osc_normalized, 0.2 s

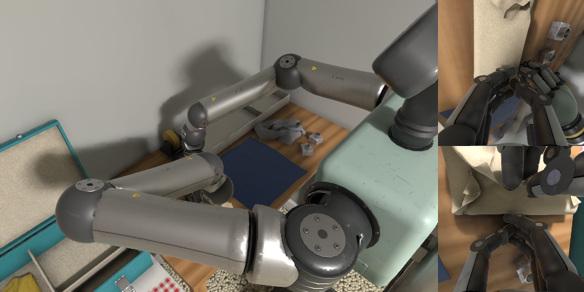R 538 121 23, -21 33 -92, 1 94 34, 0, tips 0 -3 143, 23 -3 144, 0 9 148, -23 -2 144. L 468 133 81, 50 -15 -85, 87 8 50, 0, tips 0 6 146, 23 1 145, 0 -10 149, -23 0 145. Base. Camera -5 495 886, 53 -50 -69, -70 -71 -3

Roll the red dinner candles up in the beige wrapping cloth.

[0.000, 0.000, 0.000, 0.000, 0.000, 0.000, 1.00, 0.000, 0.000, 0.000, 0.000, 0.000, 0.000, 0.000, 0.000, 0.000, 0.000, 0.000, 0.000, 0.004, 0.001, 0.005, -0.001, -0.008, -0.002, 1.00, 0.000, 0.000, 0.000, 0.000, 0.000, 0.000, 0.000, 0.000, 0.000, 0.000, 0.000, 0.000, 0.000, 0.000, 0.000]
